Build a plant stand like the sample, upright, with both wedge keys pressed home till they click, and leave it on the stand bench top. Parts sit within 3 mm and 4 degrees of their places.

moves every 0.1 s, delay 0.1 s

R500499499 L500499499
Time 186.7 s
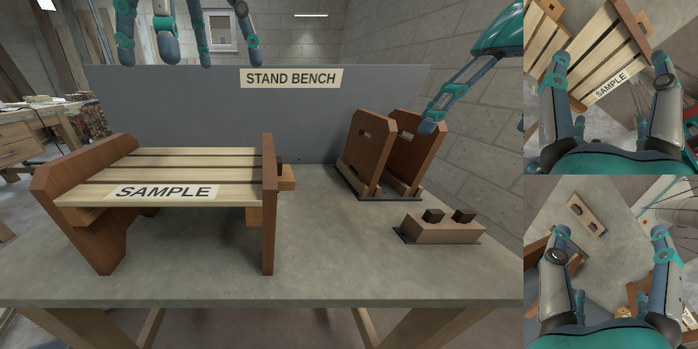C531 R572514306499600500400499492126t500427623i572500623m500572623r428500623e635470269 L483496309500600500600500507126t500573623i573500623m500427623r427500623e415456287 E495530

L501499499
L503500498500501499500
L507501496499504497500e500500500
L512502493498506494500e501498500
L517503491497508492500e501499500
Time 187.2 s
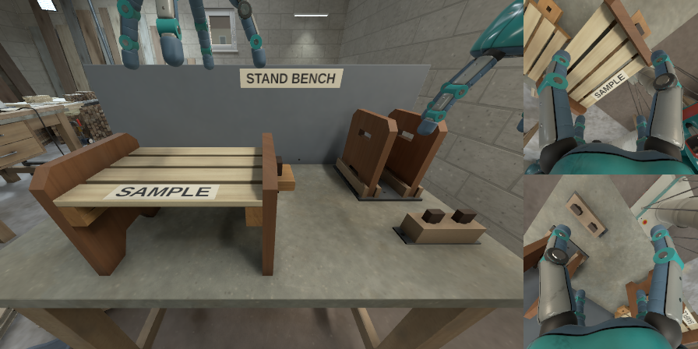C531 R572514306499600500400499492126t500427623i572500623m500572623r428500623e635470270 L485497308503600498600497503126t500573623i573500623m500427623r427500623e415456287 E495530

L522504489496509490500e503502501
L527504486496511487500e503501501
L530503484495512485500e501499500
L533502482495513483500e504500501
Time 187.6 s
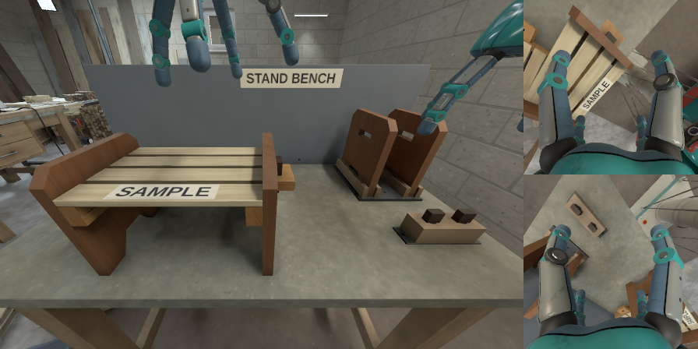C531 R572514306499600500400499492126t500427623i572500623m500572623r428500623e635470269 L496499303519598491597480489126t500573623i573500623m500427623r427500623e416456287 E495530

L536501481496513481500e504501501
L537499480496512478500e504500501
L538495480496510477500e504500501
L539492481497509476500e505500501
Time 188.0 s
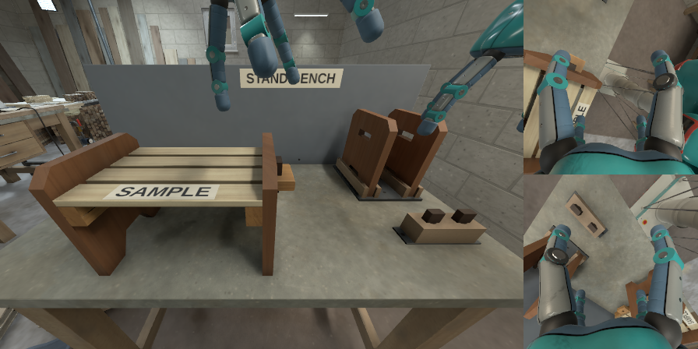C531 R572514306499600500400499492126t500427623i572500623m500572623r428500623e635470269 L512499294544587478584451474126t500573623i573500623m500427623r427500623e418456288 E495530

L539491483498507474500e505500501
L538489488499504474500e505500501
L535486493500500474500e505500501
L532486498502497475500e505501501
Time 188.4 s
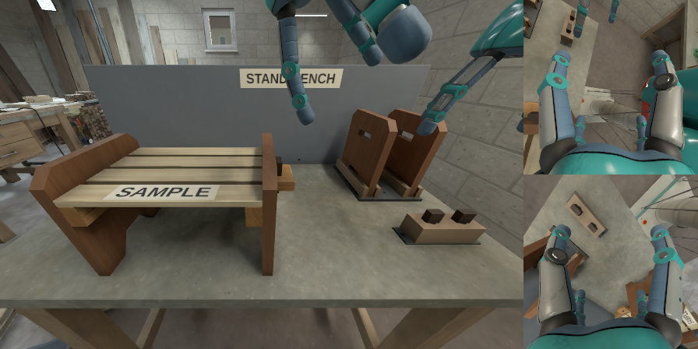C531 R572514306499600500400499492126t500427623i572500623m500572623r428500623e635470269 L529495288571564471557424470126t500573623i573500623m500427623r427500623e420456288 E495530

L529487505504493477500e505501501
L525488512505490479500e506501501
L520490517506487481500e506501501
L514494522508484484500e503498500
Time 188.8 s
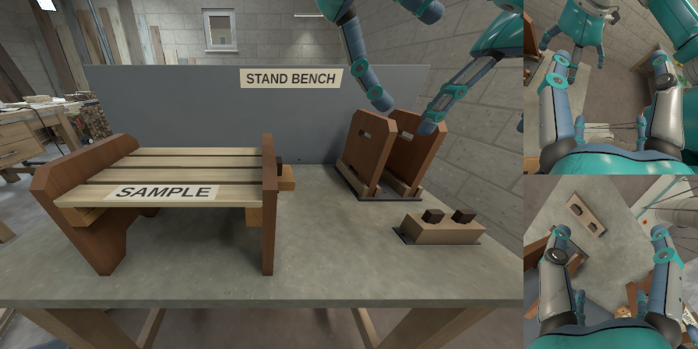C531 R572514306499600500400499492126t500427623i572500623m500572623r428500623e635470270 L542489292591538484532410470126t500573623i573500623m500427623r427500623e423456288 E495530

L509498527509481488500
L504502531510480492500
L498505532510479495500e505502501
L492508532510479498500e505502501
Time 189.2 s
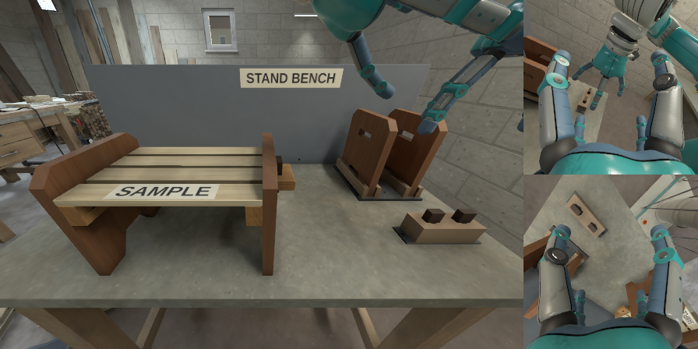C531 R572514306499600500400499492126t500427623i572500623m500572623r428500623e635470270 L545489305596523515527410465126t500573623i573500623m500427623r427500623e425455289 E495530

L487512531510479502500e503498500
L485512528510480504500e505498500
L483513526509481506500e503498500
L481513523508482507500e504498500
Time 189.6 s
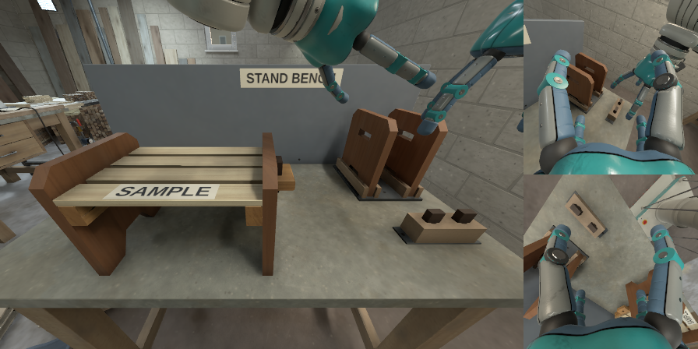C531 R572514306499600500400499492126t500427623i572500623m500572623r428500623e635470270 L539495319586522546541417463126t500573623i573500623m500427623r427500623e426455289 E495530

L479512520507484507500e503499500
L481510516507486507500e502499500
L483509512505489507500e502499500
L486508508504491507500e502499500
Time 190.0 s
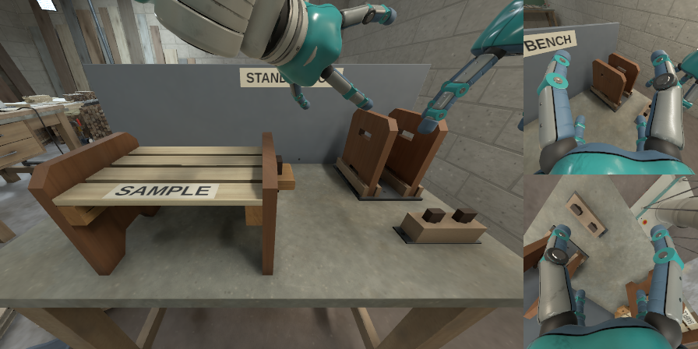C531 R572513306499600500400499492126t500427623i572500623m500572623r428500623e635470270 L530500328571524567558426465126t500573623i573500623m500427623r427500623e428454289 E495530

L489504506503493505500e501499500
L493502503502496503500e501500500
L497500501e500500500
L499499500500499501500e500502501
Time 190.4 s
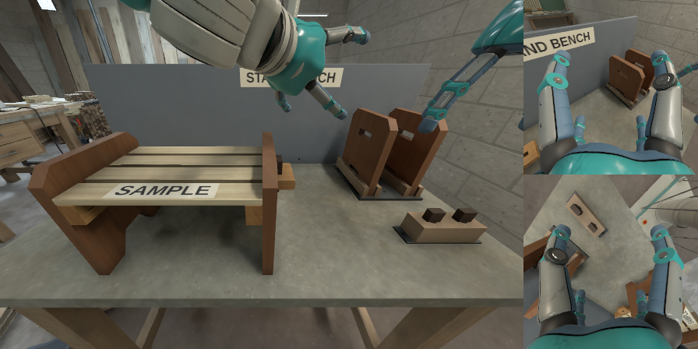C531 R572513306499600500400499492126t500427623i572500623m500572623r428500623e635470270 L526502331563526573565432468126t500573623i573500623m500427623r427500623e428454289 E495530

Le500502501
hold
hold
hold
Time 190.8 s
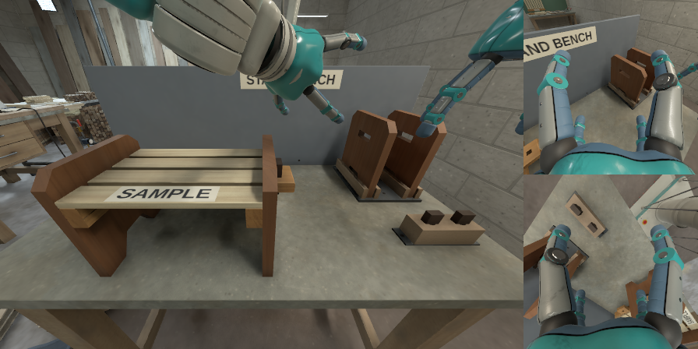C531 R572515306499600500400499492126t500427623i572500623m500572623r428500623e635471269 L526504331562526574566432468126t500573623i573500623m500427623r427500623e428456289 E495530

hold
R500498499 L500497498
hold
hold
hold
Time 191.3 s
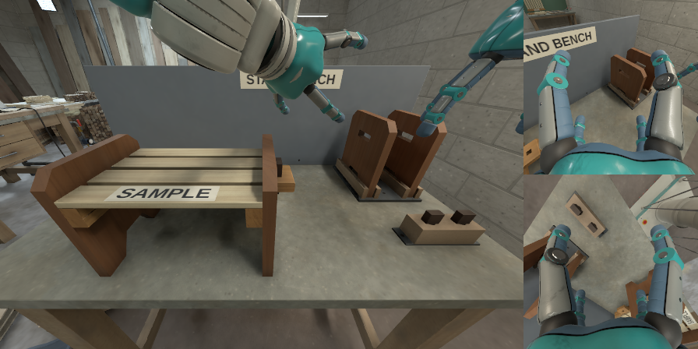C531 R572514306499600500400499492126t500427623i572500623m500572623r428500623e635471269 L526503331562526574566432468126t500573623i573500623m500427623r427500623e428455289 E495530

B499500502
B494500510
B486500524
B479500537
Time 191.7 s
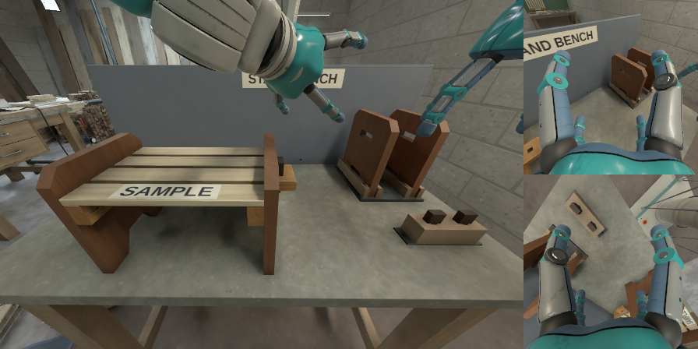C531 R572515306499600500400499492126t500427623i572500623m500572623r428500623e635470269 L526504331562526574566432469126t500573623i573500623m500427623r427500623e428455288 E495530

R499497497 L499497496 B472500549
B466501561
R499499500 B462502571
B459502583
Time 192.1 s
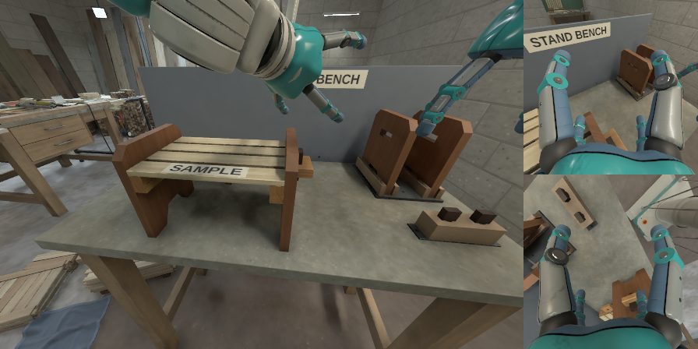C531 R572514306499600500400499492126t500427623i572500623m500572623r428500623e635471270 L525503331562526574566432468126t500573623i573500623m500427623r427500623e428455289 E495530

L499499500 B456503594
R499499500 B456504600
B457505601
B459506599
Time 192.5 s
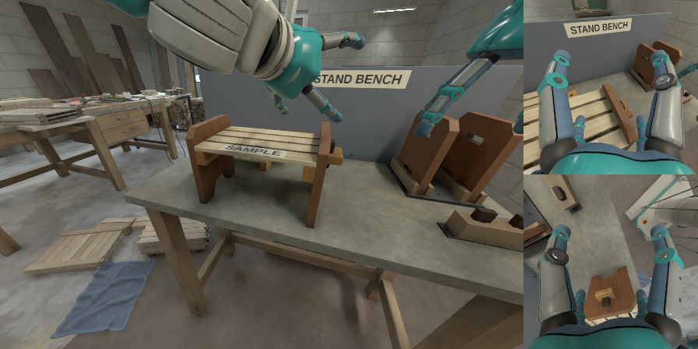C531 R572514306499600500400499492126t500427623i572500623m500572623r428500623e634471270 L525503331562526574566432468126t500573623i573500623m500427623r427500623e427455289 E495530

B462508594
B468510586
B475511576
B481512566
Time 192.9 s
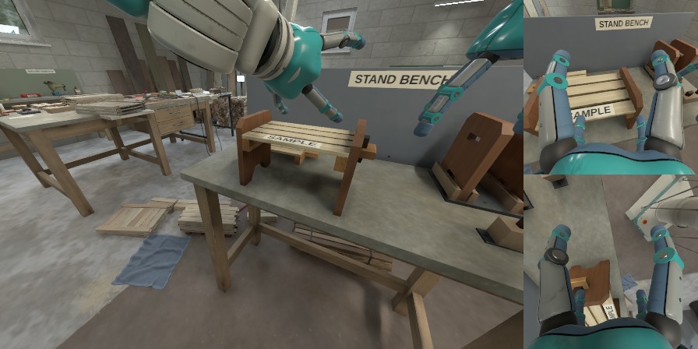C531 R572514306499600500400499492126t500427623i572500623m500572623r428500623e634471271 L525503331562526574566432468126t500573623i573500623m500427623r427500623e427455289 E495530

L501499501 B487513554
R501499500 B495514541
R501499500 B504515530
L499500502 B515516520
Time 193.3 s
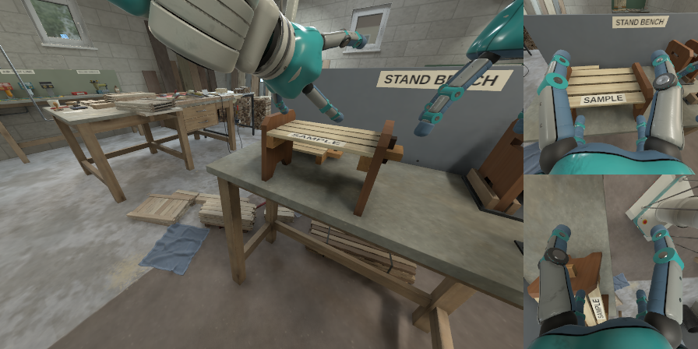C531 R572514306499600501400499492126t500427623i572500623m500572623r428500623e635471270 L525503331562526574566432468126t500573623i573500623m500427623r427500623e427455289 E495530

B525516512
R502500501 L503500501 B535515509
B544516516
B553516525
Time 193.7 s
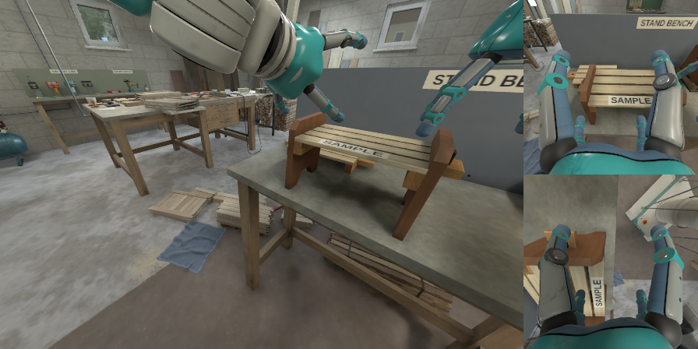C531 R572514306499600501400499492126t500427623i572500623m500572623r428500623e635471270 L526503331562526574566432468126t500573623i573500623m500427623r427500623e428455290 E495530

R498499502 L498500502 B559516532
B563517536
L499499500 B566517537
R499499500 B568518537
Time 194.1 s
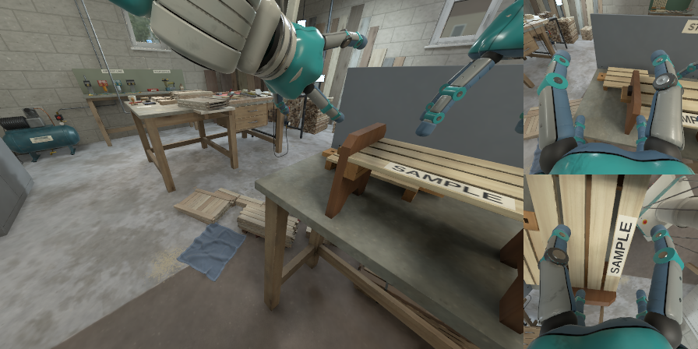C531 R572514306499600500400499492126t500427623i572500623m500572623r428500623e635471270 L525503331562526574566432468126t500573623i573500623m500427623r427500623e427455289 E495530

B567519537
B564520535
B560520529
B554521523
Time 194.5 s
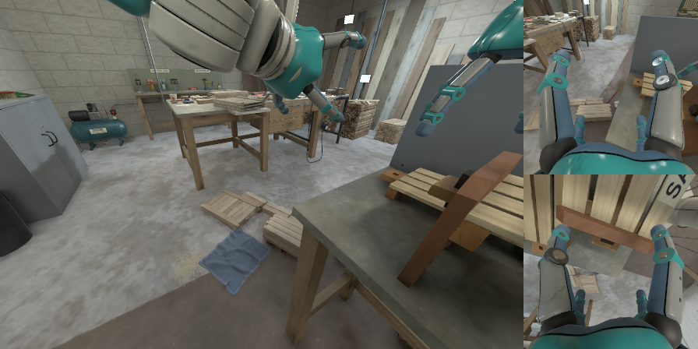C531 R572514306499600500400499492126t500427623i572500623m500572623r428500623e635471270 L525503331562526574566432469126t500573623i573500623m500427623r427500623e427455289 E495530

B546522517
B537523509
B527524501
R501498496 L501497496 B516525492
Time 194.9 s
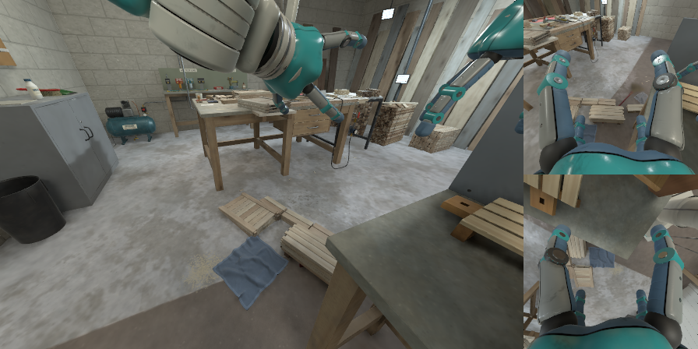C531 R572514306499600500400499492126t500427623i572500623m500572623r428500623e635470269 L525503331562526574566432469126t500573623i573500623m500427623r427500623e428455288 E495530

B505526482
B501526472
R502498496 L503498496 B501525475
B503524468
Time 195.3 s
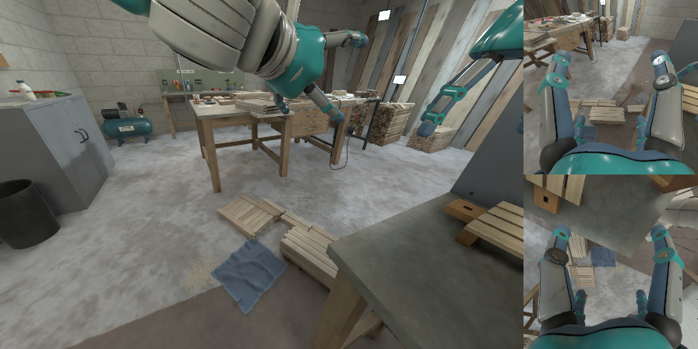C531 R572514306499600501400499492126t500427623i572500623m500572623r428500623e635471270 L526503331562526574566432468126t500573623i573500623m500427623r427500623e428455290 E495530

B506523452
L501498499 B509522436
R502498497 L502497497 B511520421
L502498499500501500500 B513518412
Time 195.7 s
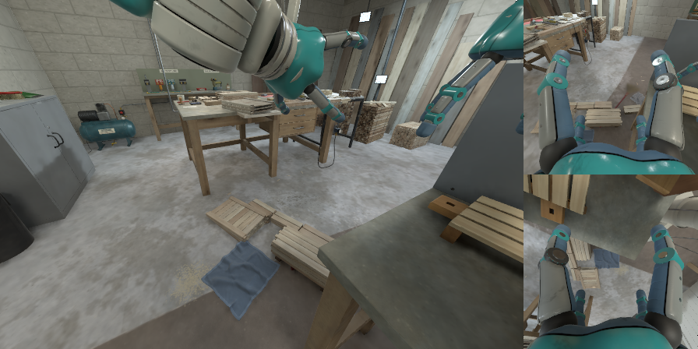C531 R572514306499600500400499492126t500427623i572500623m500572623r428500623e635471270 L526503331562526574566432468126t500573623i573500623m500427623r427500623e428455289 E495530

R501499501 L501500501 B515515403
R501499500 B516513396
B517510394
R501499499 B519506397
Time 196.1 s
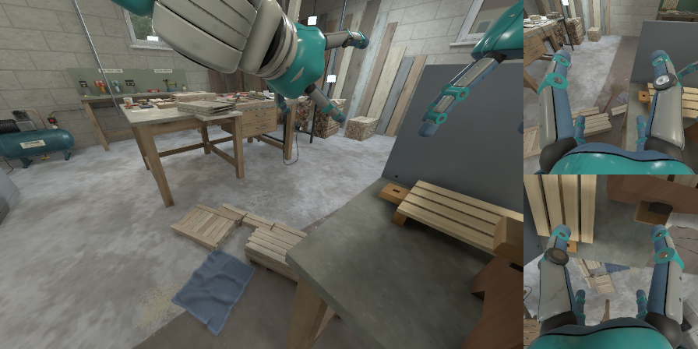C531 R573514305499600500400499492126t500427623i572500623m500572623r428500623e635470269 L526503331563526573566432468126t500573623i573500623m500427623r427500623e428455289 E495530

B520503400
B520501401
L501499499 B519498408
B519494421
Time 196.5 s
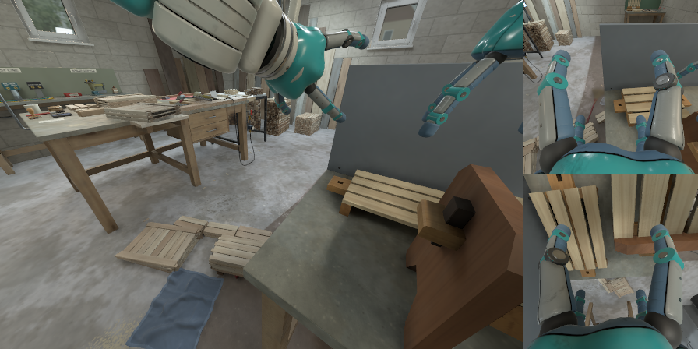C531 R573514305499600500400499492126t500427623i572500623m500572623r428500623e635470269 L526503331563526573566432468126t500573623i573500623m500427623r427500623e428455289 E495530

B518491435
B517489449
R499499501 L499499500 B515487466
B512485480
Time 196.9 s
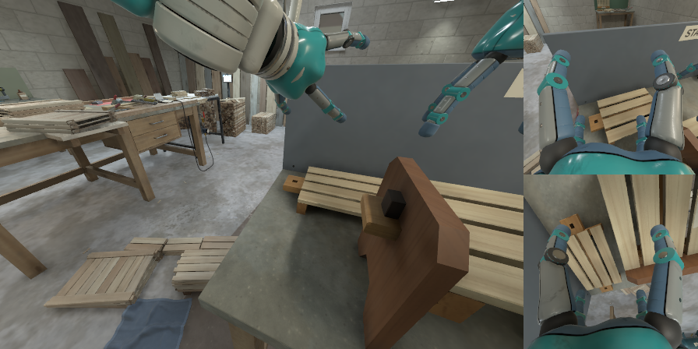C531 R573514306499600500400499492126t500427623i572500623m500572623r428500623e635470269 L526503331563526573566432468126t500573623i573500623m500427623r427500623e428455289 E495530

B508484493
R499499500 L499498500500499500500 B504483503
hold
L500497497
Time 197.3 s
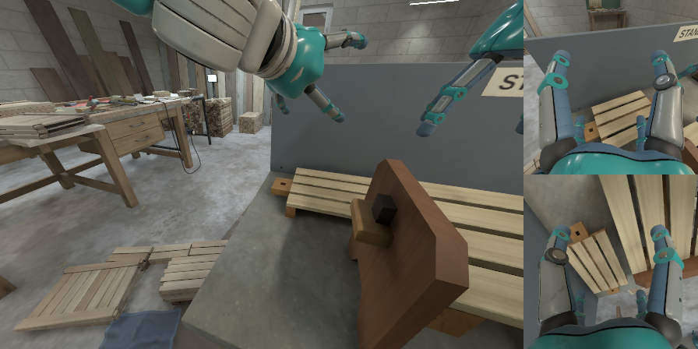C531 R572514306499600500400499492126t500427623i572500623m500572623r428500623e635471269 L526503331562526574566432469126t500573623i573500623m500427623r427500623e428455289 E495530

hold
hold
hold
hold
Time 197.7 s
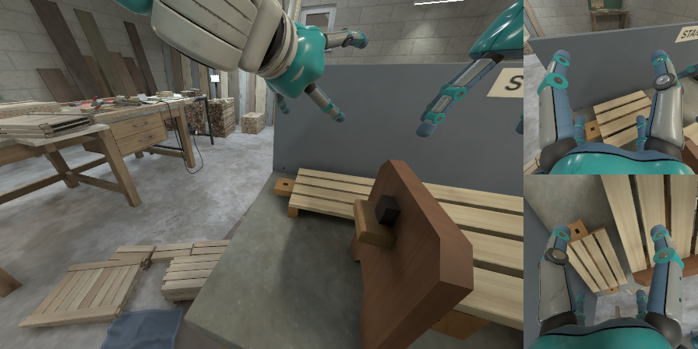C531 R572514306499600500400499492126t500427623i572500623m500572623r428500623e635471270 L526503331562526574566432469126t500573623i573500623m500427623r427500623e428455289 E495530

B500500500
E490495
E465482
R501498497 L501498497 E433467
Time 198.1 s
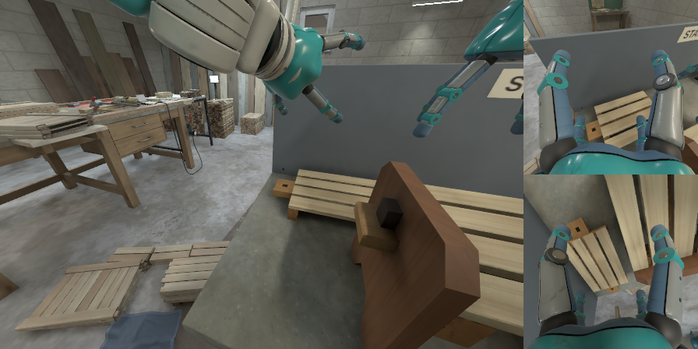C530 R569515309499600500401499487126t500427623i572500623m500572623r428500623e633471275 L521504332559526576567432472126t500573623i573500623m500427623r427500623e425456285 E493529

E408454
R501499499 E400451
L500499501 E414457
E444473
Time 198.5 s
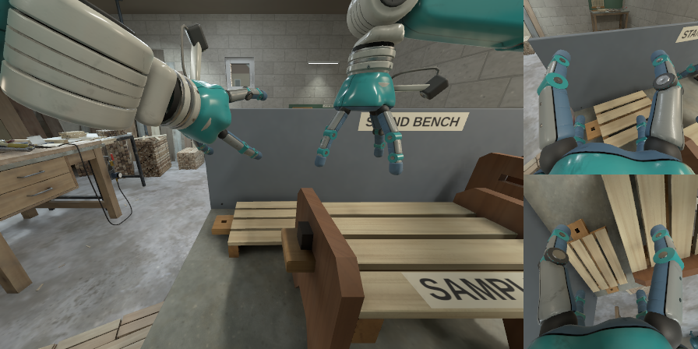C518 R532520327499600500413499450126t500427623i572500623m500572623r428500623e604476321 L479509331525526593573432500126t500573623i573500623m500427623r427500623e409460251 E470518

hold
hold
hold
hold
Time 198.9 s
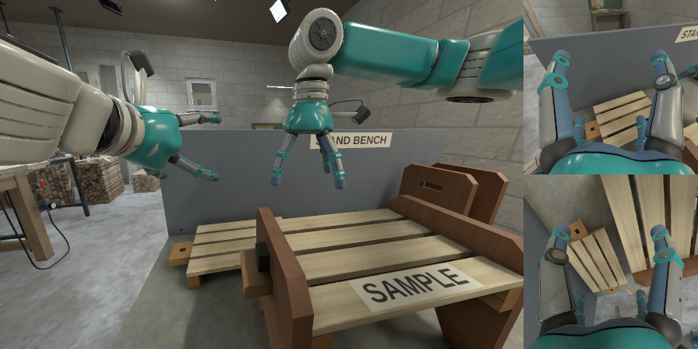C516 R522521330499600500419499442126t500427623i572500623m500572623r428500623e594477330 L469510328516526595573432507126t500573623i573500623m500427623r427500623e406462242 E465515

R500499499 L500498499
R499498499 L499498498
L500500498t500496500i496500500m500504500r504500500
R500494502501502499500 L501506497499501499500t500488500i488500500m500512500r512500500
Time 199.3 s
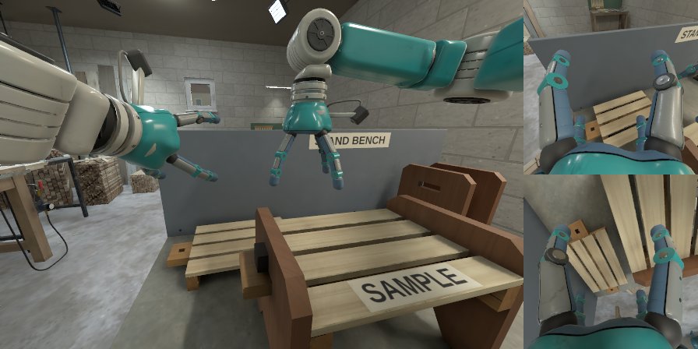C516 R521521330499600500419499442126t500427623i572500623m500572623r428500623e594477331 L469510328516526595573432507126t500572623i572500623m500428623r428500623e406462241 E465515

R500488506501505497500 L502514495498502498500t500488500i488500500m500512500r512500500
R499480511501509494500 L502526491498503497500t500490500i489500500m500511500r511500500
R498473515502512492500e484480505 L503536488497504496500t500494500i489500500m500511500r511500500
R499469518503514491500e484468503 L503541486498503497500t500495500i489500500m500511500r511500500
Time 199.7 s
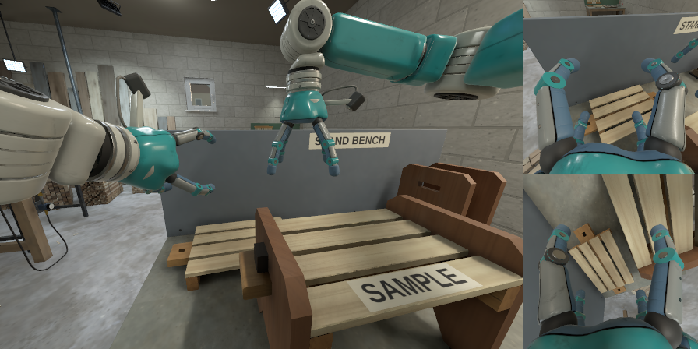C516 R521513334507600501412507452126t500427623i572500623m500572623r428500623e589472332 L470521324521529593570429506101t500558624i557500624m500443624r443500624e404470241 E465515

R500468518504515491500e481468502 L503542485499501498500t500495500i489500500m500511500r511500500
R501469517504516491500e483470500 L504541485500500499500t500494500i489500500m500511500r511500500
R502471516503516491500e483473499 L504539486501499500500t500493500i489500500m500511500r511500500
R503476514503516492500e487478498 L504530488502498500500t500492500i488500500m500512500r512500500
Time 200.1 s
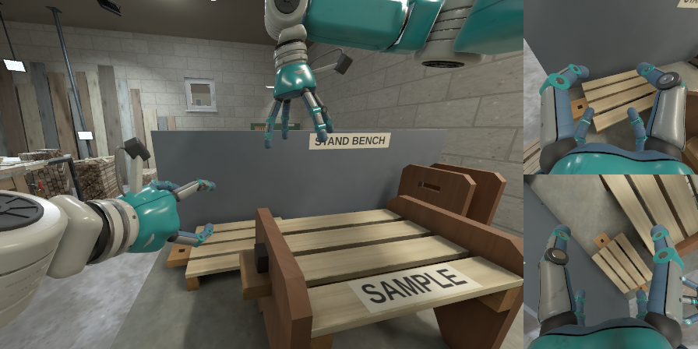C516 R522500342522598502406522475126t500427623i572500623m500572623r428500623e581459333 L471539318522529593569428506081t500551624i544500624m500456624r456500624e403487240 E465515

R505482511503516494500e492481497 L503519492t500491500i488500500m500512500r512500500
R508494507503516498500e501486496 L502509495t500491500i488500500m500512500r512500500
R509507502503515501500e511492495 L501502498t500489500i494500500m500506500r506500500
R510523497502514506500e519504496 Lt500488500i494500500m500506500r506500500
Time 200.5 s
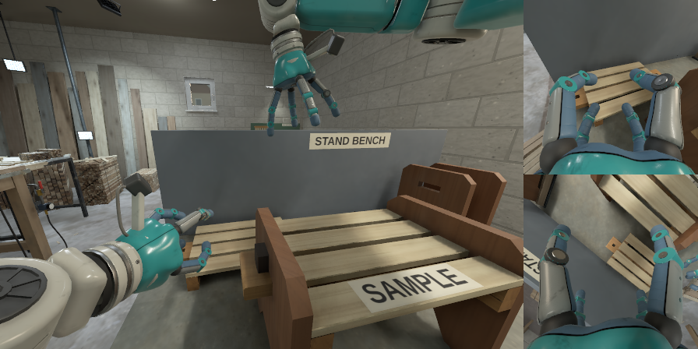C516 R524498346526596500404526499126t500427623i572500623m500572623r428500623e581453331 L472545316521527594568427506057t500540624i531500624m500469624r469500624e404492240 E465515

R508536493501512510500e525512496 Lt500488500
R506543493500510513500 Lt500494498i487500496m500513496r513500496
R503545494499509514500 Lt500496500i498500500m500502500r502500500
R499544497499509514500 Lt500498500i501500500m500499500r499500500
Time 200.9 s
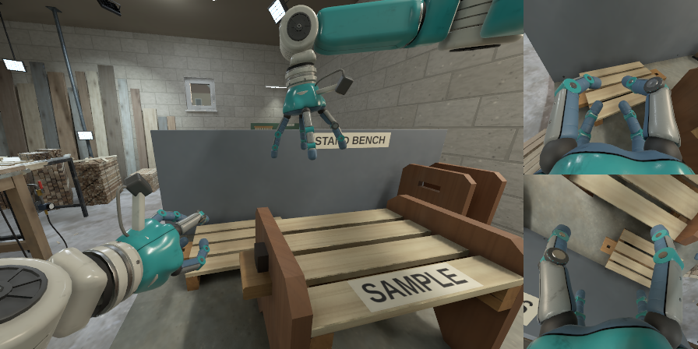C516 R526516344509600497402509516126t500427623i572500623m500572623r428500623e592459329 L472545316521528594569427506038t500529623i523500622m500477622r477500622e404492240 E465515

R496542501498510514500
R494539505498510513500
R492537508498511513500
R489534511497513512500
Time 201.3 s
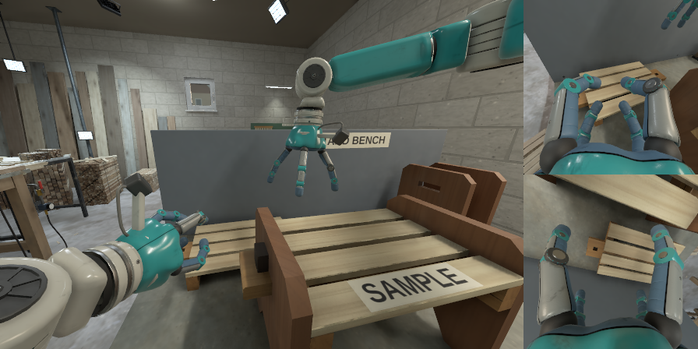C516 R523534346488599495405490531126t500427623i572500623m500572623r428500623e597466328 L472545316521528594569427506041t500528623i527500623m500473623r473500623e404492240 E465515

R488531513496513511500
R487528515496513510500
R488526515497512509500
R491526511498509507500
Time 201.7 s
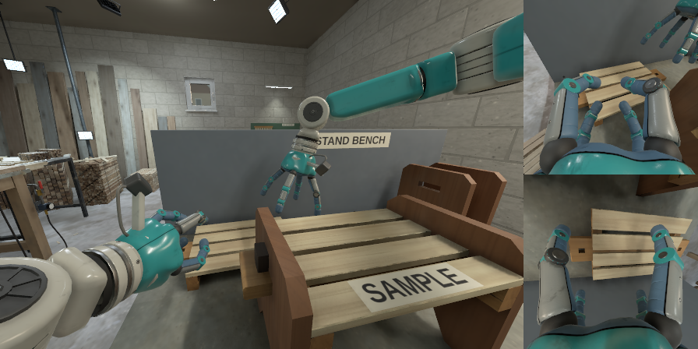C516 R517547352472596492416479550126t500427623i572500623m500572623r428500623e596475330 L472545316521528594569427506041t500528623i527500623m500473623r473500623e404492240 E465515

R495526506499506504500
R498521502
R500514500
R501506499
